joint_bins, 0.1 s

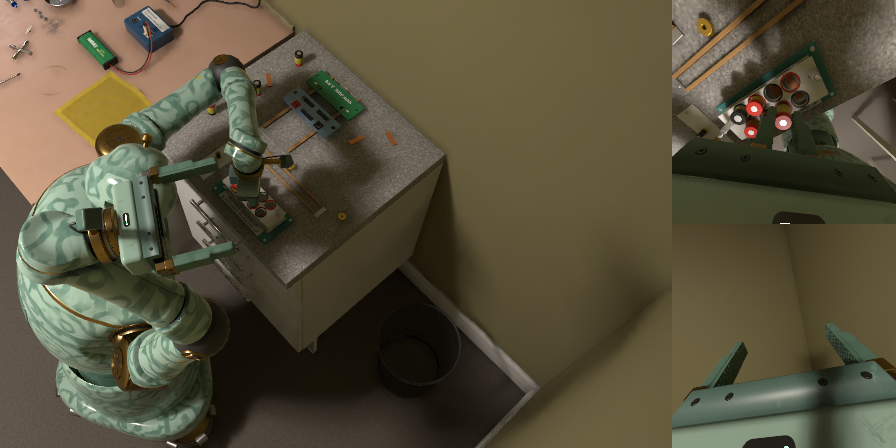R joints 169 11 -17 71 101 -165 -89, 349 -234 745, 99 3 10, 3 -100 -2, 110. L joints 106 40 -66 133 -130 137 27, 413 146 77, 1 0 -100, -26 -97 0, 22. Torso joints 126. Base. Camera 378 -656 1508, 13 43 -89, 98 -22 4

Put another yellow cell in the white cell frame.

128 128 128 128 128 128 128 255 127 128 128 129 128 128 128 37 128 128 128 128
